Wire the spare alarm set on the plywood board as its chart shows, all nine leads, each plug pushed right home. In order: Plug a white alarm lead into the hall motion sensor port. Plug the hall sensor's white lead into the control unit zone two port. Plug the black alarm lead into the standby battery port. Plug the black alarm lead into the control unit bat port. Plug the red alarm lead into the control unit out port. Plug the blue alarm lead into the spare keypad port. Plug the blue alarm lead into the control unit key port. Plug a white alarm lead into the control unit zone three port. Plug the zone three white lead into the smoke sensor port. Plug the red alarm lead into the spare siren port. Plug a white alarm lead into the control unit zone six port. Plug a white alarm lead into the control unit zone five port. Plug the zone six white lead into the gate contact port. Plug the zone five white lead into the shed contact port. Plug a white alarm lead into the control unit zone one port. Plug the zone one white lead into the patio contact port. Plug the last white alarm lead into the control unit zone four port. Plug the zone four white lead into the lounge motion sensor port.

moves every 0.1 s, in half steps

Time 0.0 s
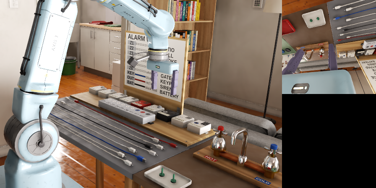C516 R517568511499600499430500571072e455488466

hold
B500503500
B500513500
B500525500
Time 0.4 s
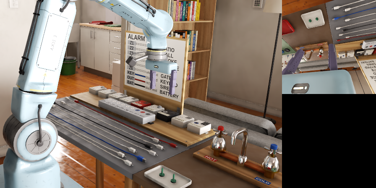C516 R514568514499600500430500571072e454488468

B500537500
B500547500
B500555500
B500559500
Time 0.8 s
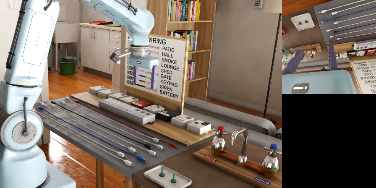C516 R499568529499600499430500571072e440488482

B500562500
B500561500
B500557500
B500551500
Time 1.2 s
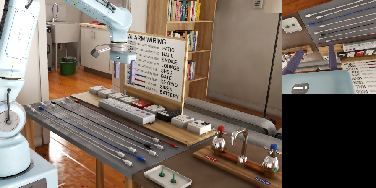C516 R481568547499600499430500571072e421488500

B500543500
B500533500
B500520500
hold
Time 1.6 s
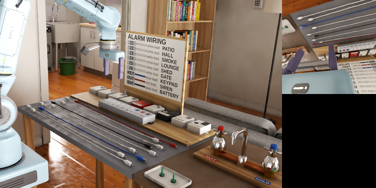C516 R472568557500600499430500571072e411488511

B500499506
B500498519
B500500534
B500501548
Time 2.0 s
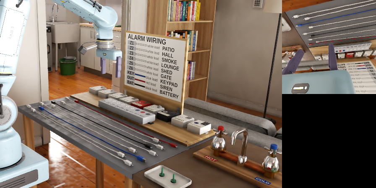C516 R467568562499600499425500566072e410488513

B500501558
B500500566
B500500572
B500500573
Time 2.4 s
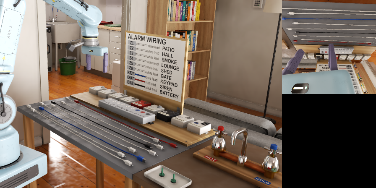C516 R449568579500600499413500549072e403488518

B500500571
B500500566
B500500559
B500500548
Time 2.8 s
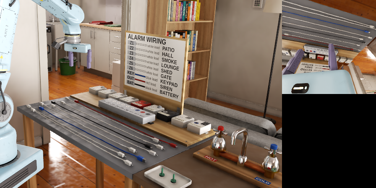C516 R430568590500600499405500531072e396488522

B500500535
B500500521
B500500508
hold
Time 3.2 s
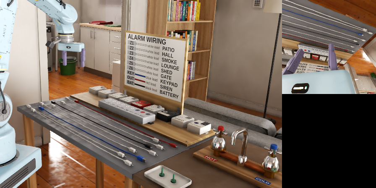C516 R424568593500600499404500526072e393488523

hold
hold
R495506516491494487460
R491512532481488474460
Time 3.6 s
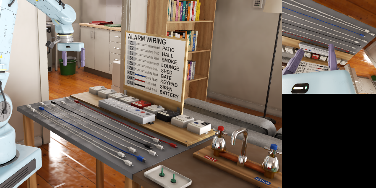C516 R424569595506600495403507523068e393488525

R485518550473484464460
R482522555469482459460
R480524565466478457466
R478526576465474461500
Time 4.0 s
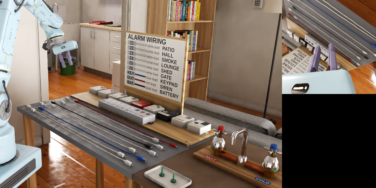C516 R420574608538589475408540503017e390494543

R473532592471468479500
R466536606479464496500
R466538613492462516500
R466536609506462532500
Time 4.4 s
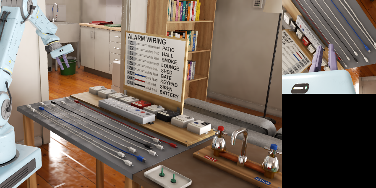C516 R413581631543587476411537474016e387508564

R472530600515462540500
R473528592521462544500
R474526585527464543500
R478524583530468543500
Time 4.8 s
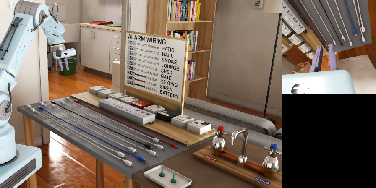C516 R406588651517599499413514453016e395515571

R476524582533470542500
R478522579535472541500
R480520573540474542500
R484518563540480542500
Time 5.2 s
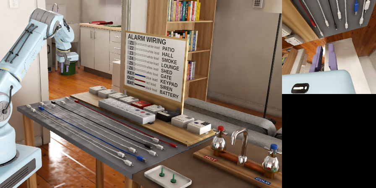C516 R401593667484596525422503438016e408523575

R488512549534486536500
R492508535525490528500
R495502518515496517500
hold
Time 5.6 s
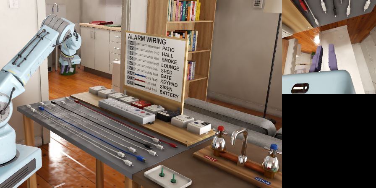C516 R400595673467587537425500434016e419529575

hold
hold
hold
hold
R500504500
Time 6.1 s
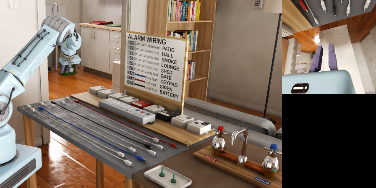C516 R400595673467587537425500434016e419529575

R500514500e503516499
R500528500e503532499
R502542501e502542501
R500550500e501544503
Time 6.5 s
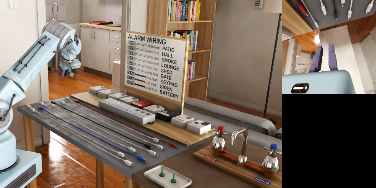C516 R400602673467587537425500434016e420535575

R500550500e502544501
R500542500e500542500
R500540500e500542500
R500544500e500542500
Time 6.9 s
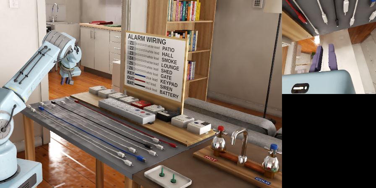C516 R400612673467587537425500434016e420544575

R500542500e500542500
R500538500e500542500
R500540500e500542500
R500542500e500540500
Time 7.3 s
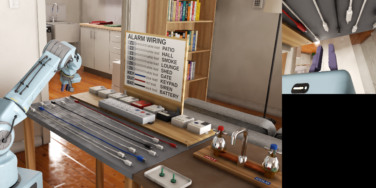C516 R400621673467587537425500434016e420553575

R500534500e498538499
R500522500e497530498
R500506500e498514499
hold
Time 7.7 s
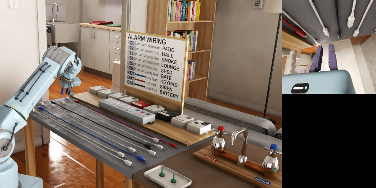C516 R400625673467587537425500434016e419560575

hold
hold
hold
R507514493500496500496
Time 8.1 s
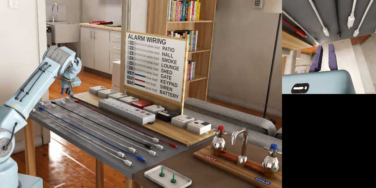C516 R400625673467587537425500433016e419559575

R517530485500492500500
R525542480500492500500
R526546478500492500500
R520544484500494500500
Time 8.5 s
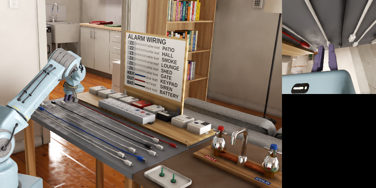C516 R405634669464587535430500429012e425562574

R508542491
R501530498
R501518498
R502512501
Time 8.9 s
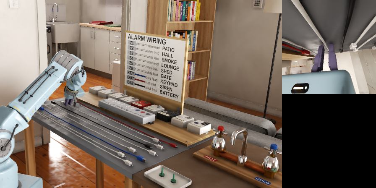C516 R405638668464586535430500429012e427564574

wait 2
R502506501
R502502501
R504502498
hold
R505504496
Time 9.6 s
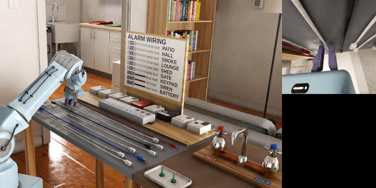C516 R405638668464586535430500429012e427564574

hold
hold
R503504499498500499487
hold
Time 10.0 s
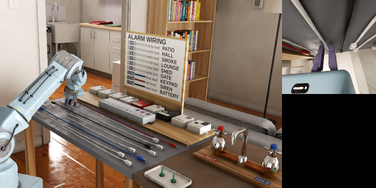C516 R405638668464586535430500429010e427564574

hold
hold
hold
hold
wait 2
